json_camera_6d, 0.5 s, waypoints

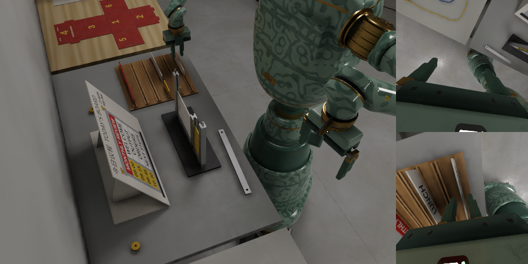R -90 -347 1706, 0 64 77, 93 -27 23, 26. L 285 54 885, 0 65 76, -55 -64 54, 110. Base. Camera 1155, 0 -64 -77
{"right": {"position": [-0.090, -0.347, 1.706], "rotation": [-0.356, -0.715, 0.601, 0.934, -0.274, 0.227], "gripper": 0.026}, "left": {"position": [0.285, 0.054, 0.885], "rotation": [-0.837, 0.418, -0.353, -0.547, -0.640, 0.540], "gripper": 0.110}, "base": [0.000, 0.000, 0.000]}

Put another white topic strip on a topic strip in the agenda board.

{"right": {"position": [-0.090, -0.329, 1.728], "rotation": [-0.356, -0.716, 0.601, 0.935, -0.274, 0.226], "gripper": 0.026}, "left": {"position": [0.284, 0.055, 0.885], "rotation": [-0.837, 0.418, -0.352, -0.547, -0.640, 0.540], "gripper": 0.110}, "base": [0.000, 0.000, 0.000]}
